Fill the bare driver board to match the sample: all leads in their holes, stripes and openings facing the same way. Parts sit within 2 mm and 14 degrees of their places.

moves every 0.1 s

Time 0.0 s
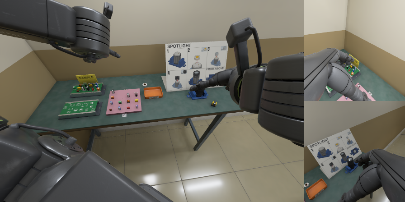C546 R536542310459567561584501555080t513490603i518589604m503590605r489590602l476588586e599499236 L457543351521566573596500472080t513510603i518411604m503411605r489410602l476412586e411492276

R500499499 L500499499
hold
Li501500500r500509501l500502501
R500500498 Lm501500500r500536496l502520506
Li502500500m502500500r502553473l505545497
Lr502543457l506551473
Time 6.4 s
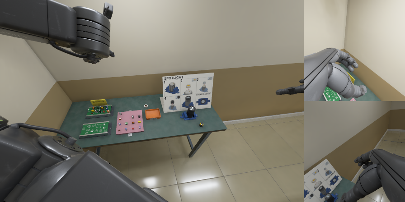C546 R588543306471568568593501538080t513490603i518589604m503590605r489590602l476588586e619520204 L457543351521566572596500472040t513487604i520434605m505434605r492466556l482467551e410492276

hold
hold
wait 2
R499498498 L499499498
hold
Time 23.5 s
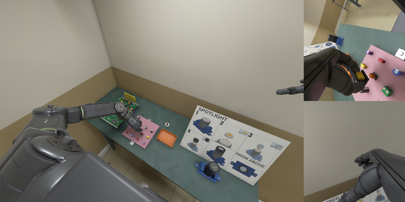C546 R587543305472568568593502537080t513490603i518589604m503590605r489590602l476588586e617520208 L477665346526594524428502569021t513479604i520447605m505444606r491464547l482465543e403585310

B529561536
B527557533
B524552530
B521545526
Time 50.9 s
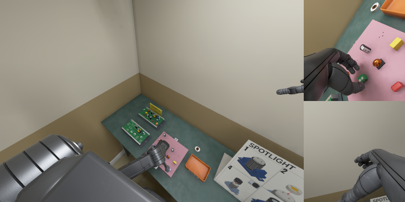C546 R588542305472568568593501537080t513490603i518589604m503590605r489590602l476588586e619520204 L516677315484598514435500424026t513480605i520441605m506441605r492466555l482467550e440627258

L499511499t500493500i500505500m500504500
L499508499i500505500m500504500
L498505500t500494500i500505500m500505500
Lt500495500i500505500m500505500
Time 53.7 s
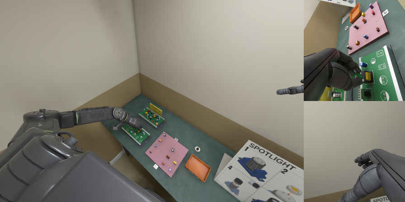C546 R588542305472568568593501537080t513490603i518589604m503590605r489590602l476588586e619520203 L473666349507598520404502527008t512470605i520450606m505448605r492465549l482466544e403586304

L452503539500537497500
L459509533500532498500
L469517524500524499500
L479521516500517500500
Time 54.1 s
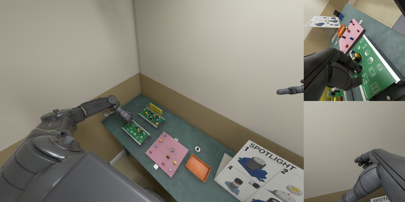C546 R588542305472568568593501537080t513490603i518589604m503590605r489590602l476588586e619520203 L459669361518597516421505561008t512470605i520450606m505448605r492465549l482466544e413592309

L489519507
L495515502
hold
L500504499500501501500t501495498m501502499
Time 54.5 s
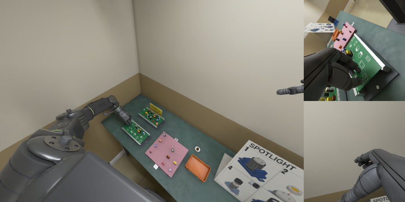C546 R588542305472568568593501537080t513490603i518589604m503590605r489590602l476588586e619520203 L456674363520597514426506567008t512470605i520450606m505448605r492465549l482466544e421595312

hold
Lr500500501
Li499502499m500503499l500500501
hold
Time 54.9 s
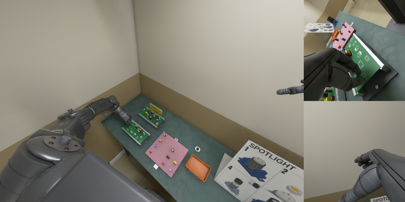C546 R588542305472568568593501537080t513490603i518589604m503590605r489590602l476588586e619520203 L456675363519597513427505568007t513470604i520452605m506448605r492465550l482466545e422596313

hold
L500499498
L501498498
hold
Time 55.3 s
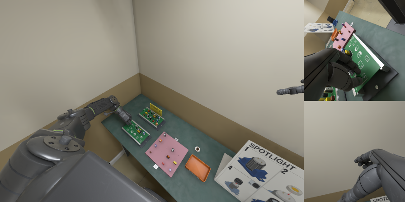C546 R588542305472568568593501537080t513490603i518589604m503590605r489590602l476588586e619520203 L456675363519597513427505568007t513469604i519452605m506448605r492465550l482466545e421596313

hold
hold
L499500498499504501500e507497506
L499501499498508501500
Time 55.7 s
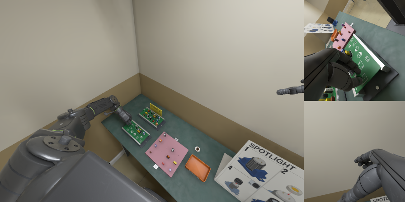C546 R588542305472568568593501537080t513490603i518589604m503590605r489590602l476588586e619520203 L456675363519597512428505569007t513469604i519452605m506448605r492465550l482466545e422595313

L499501499498511502500e520495515
L500501499498512502500e522492519
L500501499498513502500e524487522
L500501498497513502500t499496499i500501500e529485524
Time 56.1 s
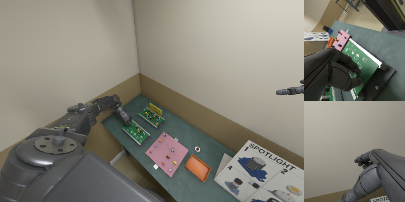C546 R588543305472568568593501537080t513490603i518589604m503590605r489590602l476588586e619520203 L456676362519598507439507579007t513469604i519452605m506448605r492465550l482466545e428593318

L499501499497511502500e533486521
L499500499498510502500e533488519
L498499500499508502500e532490514
L497499501500506502500
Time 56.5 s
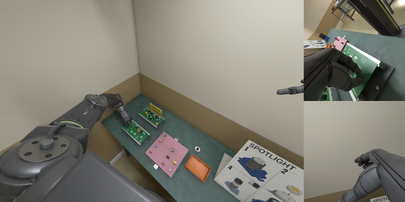C546 R588542305472568568593501537080t513490603i518589604m503590605r489590602l476588586e619520203 L456676362518598502447508585007t512470604i520452605m506448605r492465550l482466545e438588325

L497500500501503502500t500495499m499504499
L498502498
L499503497r500500499l500500499
Lt500494498i500502499m500505498
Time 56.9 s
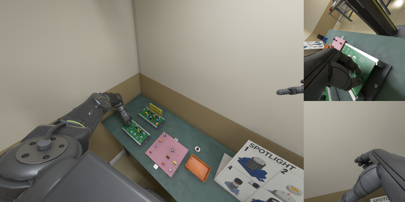C546 R587542305472568568593501537080t513490603i518589604m503590605r489590602l476588586e619520203 L456676363517598503449506586006t512469604i520452605m505449605r492465550l482466545e441588326

hold
Lr500499499
hold
L499501497
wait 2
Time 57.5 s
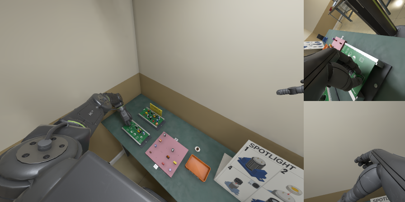C546 R588543305472568568593501537080t513490603i518589604m503590605r489590602l476588586e619520203 L456676363517598503449506586005t512469604i520453604m505449605r492464548l482466544e441589326

hold
L498499498500499501500
L496496499
hold
L498498499500499501500
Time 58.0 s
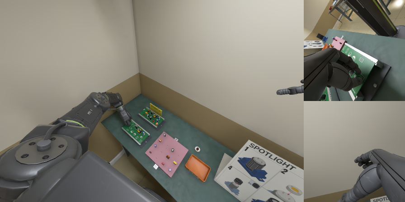C546 R588542305472568568593501537080t513490603i518589604m503590605r489590602l476588586e619520203 L455676363516599503448506585006t512469604i520453604m505449605r492464548l482466544e440587326

L499500499
L500502498
L500503498
L500503498
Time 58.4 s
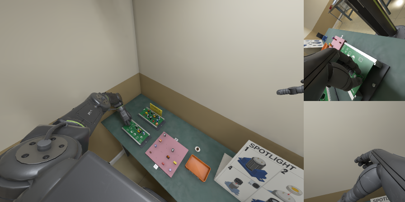C546 R587542305472568568593501537080t513490603i518589604m503590605r489590602l476588586e619520203 L455677363516599503447505585006t512469604i520453604m505449605r492464548l482466544e440588326

hold
hold
hold
hold
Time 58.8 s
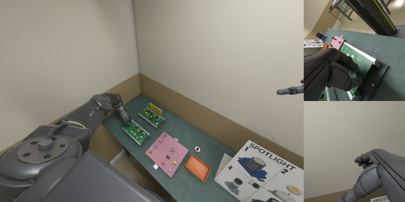C546 R587542305472568568593501537080t513490603i518589604m503590605r489590602l476588586e619520203 L455677363516599503448505585006t512469604i520453604m505449605r492464548l482466544e442590325

L500500498
Lt499496499i499500500m500504498
L500500497t500499500i499500500m500501500
Lt500501500i500499500m500499500
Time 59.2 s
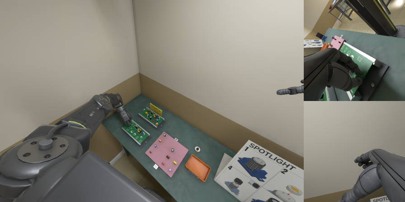C546 R587542305472568568593501537080t513490603i518589604m503590605r489590602l476588586e619520203 L455677363516599503448505585006t512470604i519453604m505449605r492464548l482466544e442590325

Lt500501500i501499500
Lt500502500i501498500m500498500
Lt500502500i500497500m500497500
Lt500506500i500493501m500495500r500500501l500500501
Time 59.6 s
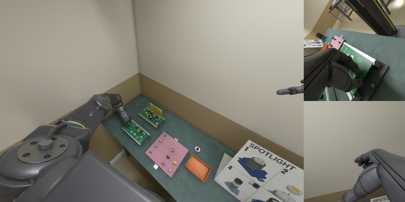C546 R588542305472568568593501537080t513490603i518589604m503590605r489590602l476588586e619520203 L455678363516599503448505585011t512472604i520451604m505445605r492464548l482466544e442590325

Li500491501m500497500l500501503
L500499499501500500500t500505500i500491501m500499500r500503503
Li500492501r500502503l501501503
Ll501500503
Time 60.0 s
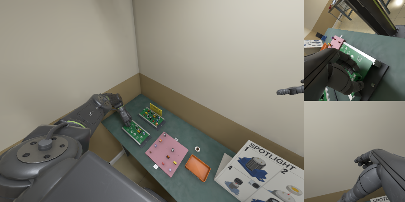C546 R587542305472568568593501537080t513490603i518589604m503590605r489590602l476588586e619520203 L455677363516599504448505585022t512478604i519443605m505443605r492466552l482467548e441589326

Lr500500502l501500501
L500499498i501497501r500500502l500500502
L500495498
L501489497t501504500i501494501m500496500r500500502
L506480493t501505500i500494500m500495500
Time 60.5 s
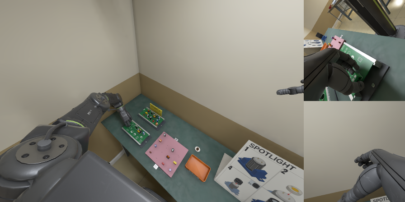C546 R588543305472568568593501537080t513490603i518589604m503590605r489590602l476588586e619520203 L455677363516599504448505585024t512478604i520440606m505443605r492466554l482467550e439587326

L513473487500499499500i500499499e463462505
L525474477501497498500t500502500e458467499
L536479468502496497500i500502500e460477492
L549487459503494497500e468487490
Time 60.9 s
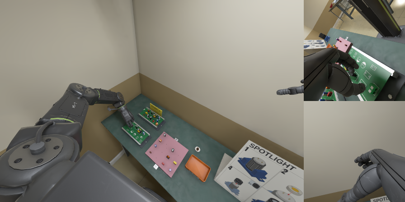C546 R587542305472568568593501537080t513490603i518589604m503590605r489590602l476588586e619520203 L461669357516599505445504584032t513483604i520438605m505438605r492466555l482467550e426575326

L559492451503493496500i500501500e479492492
L566496445503492496500e490496496
L570497441504492496500e500498501
L571498439504492496500e511501506
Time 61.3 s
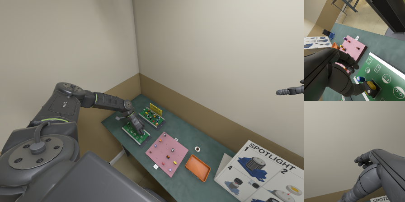C546 R588543305472568568593501537080t513490603i518589604m503590605r489590602l476588586e619520203 L479668343518598510440503580031t513483604i520439605m505438605r492466555l482467550e421573325

L572499438504492495500e523501511
L572499438504492495500e540499518
L573499438504492495500e565489526
L572498438503492496500
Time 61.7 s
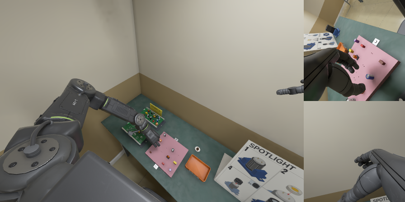C546 R588542305472568568593501537080t513490603i518589604m503590605r489590602l476588586e619520203 L506668322521596518432501573031t513483604i520439605m505438605r492466555l482467550e432572330

L568498441503492496500e612475521
L558501449504493497500e602485507
L547507458504494498500e580500495
L535515468504496499500e556515489
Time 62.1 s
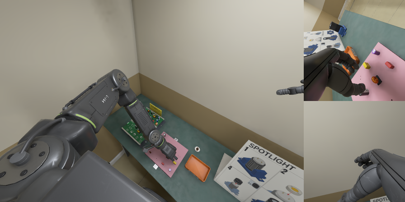C546 R587543305472568568593502537080t513490603i518589604m503590605r489590602l476588586e618520203 L525668306523595523426501568031t513483604i520439605m505438605r492466555l482467550e465566335

L524521476503497499500e536523488
L514521486e517524490
L506516493e504521493
L502509498e499511497
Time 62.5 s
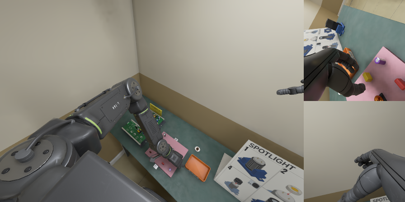C546 R587542305472568568593501537080t513490603i518589604m503590605r489590602l476588586e619520203 L534674299522594526424500565031t513483604i520439605m505438605r492466555l482467550e475573332

L500504499
L499501499
hold
hold
hold
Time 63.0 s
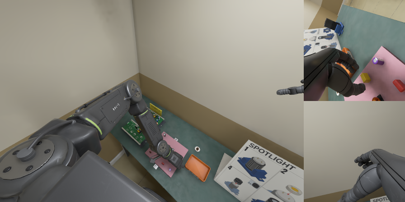C546 R587543305472568568593501537080t513490603i518589604m503590605r489590602l476588586e619520203 L534676299522594526424500565031t513483604i520439605m505438605r492466555l482467550e474574332

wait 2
L498499501
hold
L499499500
hold
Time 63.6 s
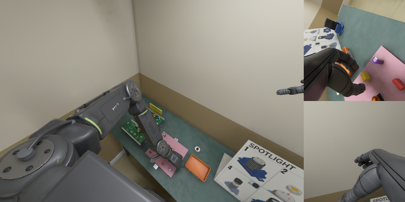C546 R587543305472568568593501537080t513490603i518589604m503590605r489590602l476588586e619520203 L534676299523594526424500565031t513483604i520439605m505438605r492466555l482467550e474574332

hold
hold
L499502499500499500500
L498505498500498500500
L498508497
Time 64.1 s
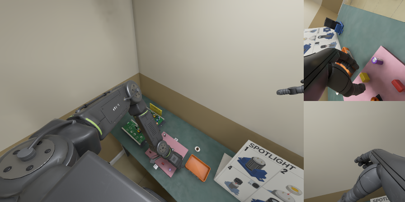C546 R587543305472568568593501537080t513490603i518589604m503590605r489590602l476588586e619520203 L534677298522594527423500564031t513483604i520439605m505438605r492466555l482467550e474575332

L498510498t500497500i500502500m500502500
L499510499t500495500i500504500m500504500
L499509500i500504500m500504500
Lt500496500i500504500m500504500
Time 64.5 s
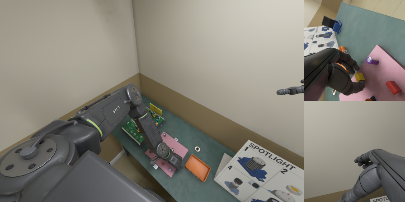C546 R587543305472568568593501537080t513490603i518589604m503590605r489590602l476588586e619520203 L534680298522594527423500564024t513479604i520442605m505442605r492466555l482467550e474578331

Lt500496500i500504500m500504500
Lt500496500i500504500m500504500
Lt500496500i500504500m500504500
Lt500501500i500504500m500504500
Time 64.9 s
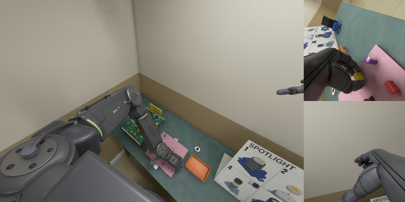C546 R587543305472568568593501537080t513490603i518589604m503590605r489590602l476588586e619520203 L534681298522594527423500564016t513476605i520447605m505446605r492466555l482467550e474578330

Li500505500m500499500
Lt500496499i499501500m500501500
Lt501489497i499501499m500503498r500499499l500500498
L499497499t501487497i499501499m500504498r500500497l501500498
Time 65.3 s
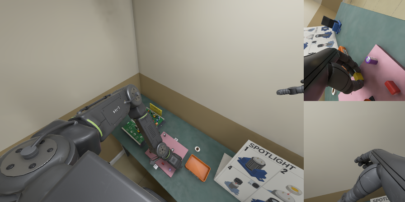C546 R587543305472568568593501537080t513490603i518589604m503590605r489590602l476588586e619520203 L534681298522594527423500564015t513475604i520447605m505447605r492466554l482467549e474578330

L499493499t500493499m500503499
L499484500i500503499r500500498l501500498
L498474501r500500498l500500498
L493467505r500500498l500500498
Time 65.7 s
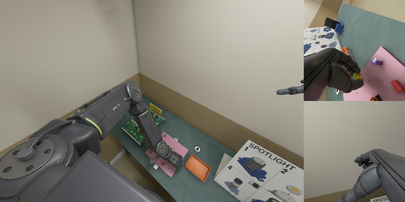C546 R587543305472568568593501537080t513490603i518589604m503590605r489590602l476588586e619520203 L533675298522594527423500564014t513474605i520448605m505446605r492466551l482467547e474574332

L484466511e482469512
L472471521t500494498m500505498r500499498l500499498e462474513
L460480530499500500500t500493498m500506498
L448489540t500492498i499503500r499499498
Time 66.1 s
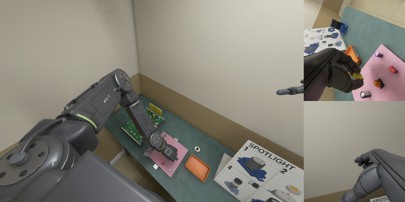C546 R587543305472567568593502537080t513490603i518589604m503590605r489590602l476588586e618520203 L524666306522594527423500564013t513473604i520449605m505446605r492465549l482466545e464565336

L438495548l500499499
L432499553i499503499r500499498l500499499
L428500555m500506498l500499499e395514471
L425501556500500501500e407516463
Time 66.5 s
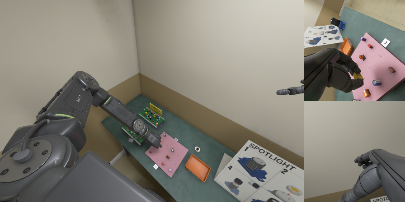C546 R587543305472568568593502537080t513490603i518589604m503590605r489590602l476588586e619520203 L506665320522594526423501564012t513473604i519450605m505446605r492465547l482465544e433566332

L424500556e426513462
L425500556499500501500e446506467
L428500555e465503476
L434501551t499492497i500501500m499507497r499499500l500500499e478504483
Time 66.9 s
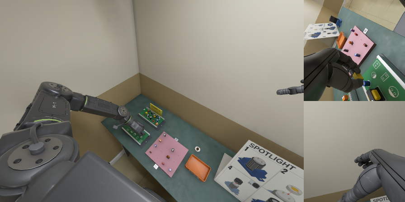C546 R588542305472568568593501537080t513490603i518589604m503590605r489590602l476588586e619520203 L478666341522594525423501564012t513473604i519450605m506447606r492464547l482465543e412569320

L442505545e488509488
L453511537500501500500e496517490
L464519527e504523494
L476522517e508524496
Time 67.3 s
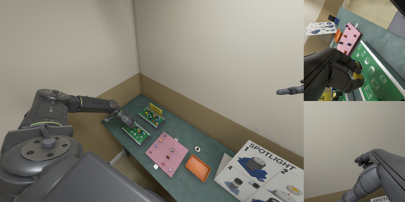C546 R588543305472568568593501537080t513490603i518589604m503590605r489590602l476588586e619520203 L464669353522594524424501565012t514473604i520450605m505447605r491464547l481465543e409574317

L488520508e508520498
L496514502
hold
Lt498493498
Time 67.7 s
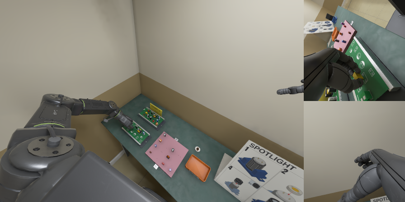C546 R588542305472568568593501537080t513490603i518589604m503590605r489590602l476588586e619520203 L460674355522594524424501565012t514473604i520450605m505447605r491464547l481465543e411579316

hold
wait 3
L501499499
hold
hold
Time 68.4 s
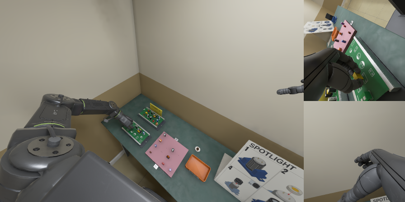C546 R588542305472568568593501537080t513490603i518589604m503590605r489590602l476588586e619520203 L461674355522595524424501565012t513473604i520450605m505447605r491464547l481465543e411579316

hold
L500500499499503501500
L500501500497506503500
L501501500495509503500
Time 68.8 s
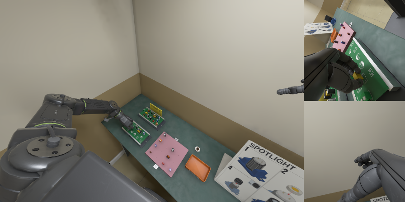C546 R588542305472568568593501537080t513490603i518589604m503590605r489590602l476588586e619520203 L461674355521595522426501568012t513473604i520450605m505447605r491464547l481465543e412579317

L501501501495510504500e516510506
L501501501495510504500
L500502500495509504500
L500502500496507503500t497493498
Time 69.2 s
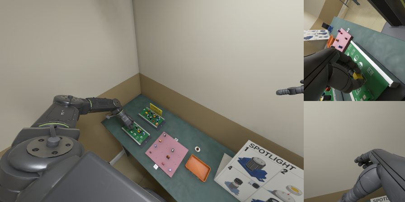C546 R588543305472568568593501537080t513490603i518589604m503590605r489590602l476588586e619520203 L461676355520597514433502575012t513473604i520450605m505447605r491464547l481465543e417582319

L500502499
L500503499
L500503499500500500500
L500503499
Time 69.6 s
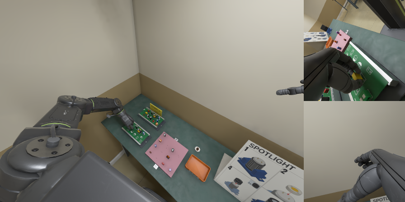C546 R588543305472568568593501537080t513490603i518589604m503590605r489590602l476588586e619520203 L460676355519597512436503577012t511473604i520451605m505447605r491464547l481465543e420584320

hold
hold
Lt500493498i500499500
hold
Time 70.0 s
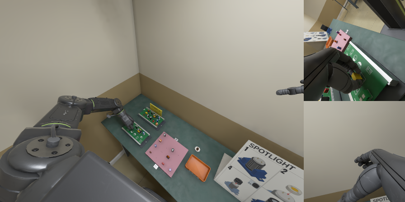C546 R588543305472568568593501537080t513490603i518589604m503590605r489590602l476588586e619520203 L461676356519597512436503577012t511473604i520451605m505447605r491464547l481465543e420584320

hold
L499500497503498499500
L498498496506497497500
L498497496509496496500t501493498i500502499
